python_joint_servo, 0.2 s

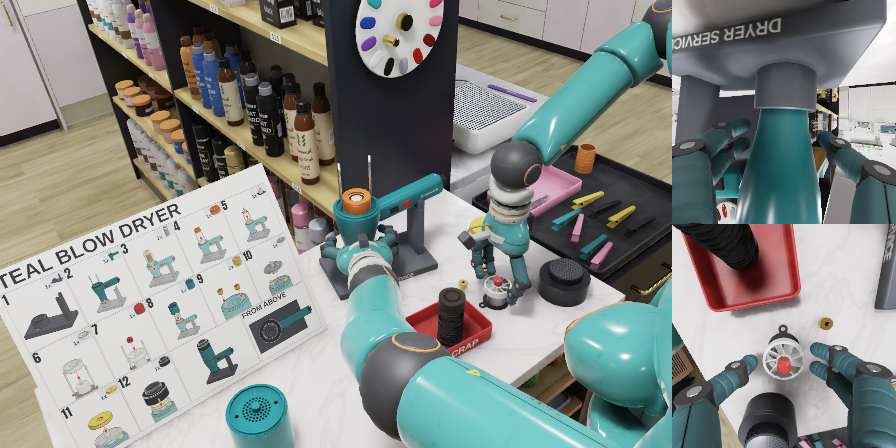R joints 76 92 -92 130 -102 60 -81, 320 -335 44, 2 0 -100, 75 -66 1, 57, tips 0 -38 146, 12 36 146, -12 36 147. L joints 91 -4 -102 43 -40 -10 52, 571 -312 85, 50 -80 -34, 85 53 1, 74, tips 0 46 145, 12 -45 147, -12 -45 147. Torso joints 478. Base. Camera 197 410 735, 40 -69 -60, -89 -45 -8
right.servo_j([1.322, 1.601, -1.603, 2.261, -1.780, 1.053, -1.420])
right.gripper.move(0.057)
right.move_thumb(0.000, -0.038, 0.146)
right.move_index(0.012, 0.036, 0.146)
right.move_middle(-0.012, 0.036, 0.147)
left.servo_j([1.583, -0.065, -1.782, 0.745, -0.706, -0.166, 0.899])
left.gripper.move(0.074)
left.move_thumb(0.000, 0.046, 0.145)
left.move_index(0.012, -0.045, 0.147)
left.move_middle(-0.012, -0.045, 0.147)
torso.move(0.478)
base.move(0.000, 0.000, 0.000)

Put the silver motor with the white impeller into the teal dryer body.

right.servo_j([1.315, 1.596, -1.605, 2.258, -1.789, 1.048, -1.416])
right.move_index(0.012, 0.036, 0.147)
left.servo_j([1.582, -0.065, -1.781, 0.744, -0.707, -0.166, 0.899])
left.gripper.move(0.075)
left.move_thumb(0.000, 0.047, 0.145)
